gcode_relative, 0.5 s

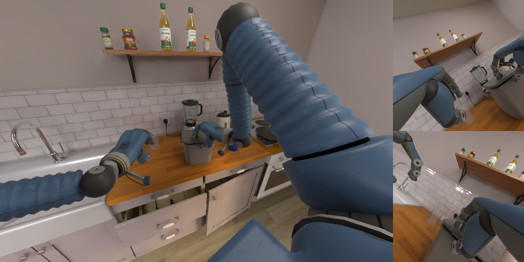R 684 -464 218, 59 7 -80, 80 9 60, 44, tips 27 41 198, 42 110 200, 11 110 199, -18 65 106. L 692 -155 277, 58 -39 -72, -60 40 -69, 44, tips 26 -40 198, 37 -109 200, 7 -110 199, -22 -111 194. Camera 98 -54 675, 73 -49 -47, -55 -83 0

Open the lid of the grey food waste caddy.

T1 G91 G1 X7.4 Y-3.8 Z0.3 A0.6 B1.5 C0.5 S43.7
T2 G91 G1 X0.3 Y-0.3 Z-0.4 A0.0 B0.0 C0.0 S43.7
